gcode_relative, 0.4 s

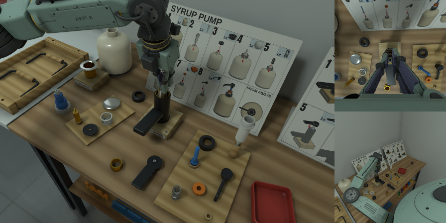R 784 -129 169, 26 3 -96, 11 -99 0, 9. Camera 384 -428 589, 56 39 -73, 62 -78 5

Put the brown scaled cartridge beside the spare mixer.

G91 G1 X-4.2 Y2.3 Z47.8 A0.0 B-0.3 C-0.3 S0.4
